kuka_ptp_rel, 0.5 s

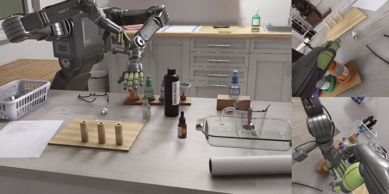R joints 107 66 -81 126 93 -72 28, 401 -188 233, 0 0 -100, 82 58 -1, 70, tips 15 4 124, 24 90 125, 6 89 125, -10 40 66, -21 39 59. L joints 98 5 -112 92 63 -30 47, 458 -166 54, 8 -12 -99, -48 86 -14, 29, tips 56 -104 74, 27 -143 97, 5 -153 102, -17 -145 97, -40 -122 85. Torso joints 426. Base. Camera 1344 -1300 512, -55 77 -32, 82 57 -3

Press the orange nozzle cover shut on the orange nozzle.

R: PTP_REL {A1 -0.07, A2 -0.04, A3 -0.03, A4 -0.25, A5 0.05, A6 0.03, A7 -0.22}
L: PTP_REL {A1 -0.95, A2 -0.39, A3 -0.84, A4 -0.69, A5 -1.44, A6 0.76, A7 0.85}
L: GRIP(29.2)
L: SET_middle({middle_x -1.1, middle_y 0.0, middle_z 0.0})
